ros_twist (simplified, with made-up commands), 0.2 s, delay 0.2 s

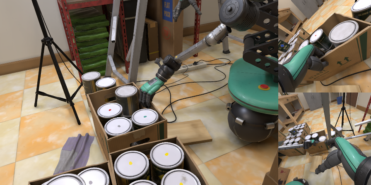R 466 -12 542, -33 68 -65, 93 37 -8, 96, tips 15 -12 123, 21 106 124, 4 106 125, -13 107 122, -28 104 102. L 568 343 215, 8 7 -99, -69 -71 -11, 0, tips 16 -39 124, 21 -53 127, 5 -54 125, -13 -54 122, -28 -55 109. Camera 235 1124 791, 37 -77 -52, -92 -39 -8

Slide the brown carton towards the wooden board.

right_twist: {linear: {x: -0.001, y: 0.000, z: 0.000}, angular: {x: 0.00, y: 0.00, z: 0.00}}
right_gripper: {position: 0.096}
right_thumb: {thumb_x: 0.000, thumb_y: 0.000, thumb_z: 0.000}
right_index: {index_x: 0.000, index_y: 0.000, index_z: 0.000}
right_middle: {middle_x: 0.000, middle_y: 0.000, middle_z: 0.000}
right_ring: {ring_x: 0.000, ring_y: 0.000, ring_z: 0.000}
right_little: {little_x: 0.000, little_y: 0.000, little_z: 0.000}
left_twist: {linear: {x: -0.018, y: -0.017, z: 0.007}, angular: {x: 0.00, y: 0.00, z: 0.00}}
left_gripper: {position: 0.000}
left_thumb: {thumb_x: 0.000, thumb_y: 0.000, thumb_z: 0.000}
left_index: {index_x: 0.000, index_y: 0.000, index_z: 0.000}
left_middle: {middle_x: 0.000, middle_y: 0.000, middle_z: 0.000}
left_ring: {ring_x: 0.000, ring_y: 0.000, ring_z: 0.000}
left_little: {little_x: 0.000, little_y: 0.000, little_z: 0.000}
